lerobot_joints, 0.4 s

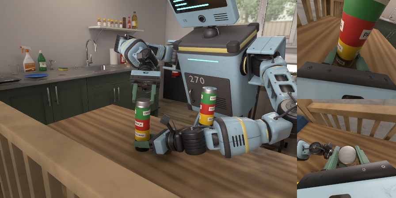R joints 128 25 -104 106 -126 42 59, 575 40 1044, 59 54 -60, 69 -72 2, 52. L joints 86 37 -83 84 -33 28 -86, 576 36 882, 23 -93 -29, -97 -25 1, 53. Torso joints 425. Base. Camera 1002 526 1236, -65 -70 -28, -74 68 2
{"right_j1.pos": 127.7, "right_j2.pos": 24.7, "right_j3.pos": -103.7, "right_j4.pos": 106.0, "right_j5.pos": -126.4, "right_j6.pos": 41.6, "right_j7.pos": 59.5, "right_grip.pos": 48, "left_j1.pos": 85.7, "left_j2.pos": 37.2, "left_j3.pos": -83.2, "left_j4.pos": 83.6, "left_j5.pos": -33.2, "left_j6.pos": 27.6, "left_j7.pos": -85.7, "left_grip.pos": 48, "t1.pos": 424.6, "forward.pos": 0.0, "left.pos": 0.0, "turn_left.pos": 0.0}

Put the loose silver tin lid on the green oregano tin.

{"right_j1.pos": 127.7, "right_j2.pos": 24.7, "right_j3.pos": -103.9, "right_j4.pos": 105.3, "right_j5.pos": -125.1, "right_j6.pos": 40.8, "right_j7.pos": 58.2, "right_grip.pos": 73, "left_j1.pos": 85.7, "left_j2.pos": 37.0, "left_j3.pos": -83.8, "left_j4.pos": 83.2, "left_j5.pos": -33.5, "left_j6.pos": 27.8, "left_j7.pos": -85.5, "left_grip.pos": 37, "t1.pos": 424.4, "forward.pos": 0.0, "left.pos": 0.0, "turn_left.pos": 0.0}
